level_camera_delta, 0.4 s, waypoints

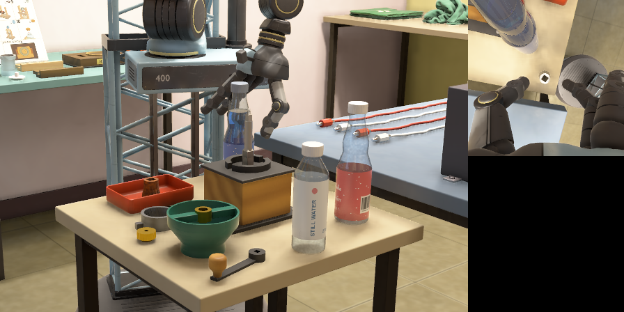R 44 392 1642, -22 96 -19, -73 -3 68, 65, tips 0 -45 176, 30 119 162, 0 43 178, -30 125 157. Camera 1318, 0 27 96, 100 -1 0

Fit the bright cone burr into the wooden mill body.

R501527501500500500501t500500500i500506494m500500500r500500500
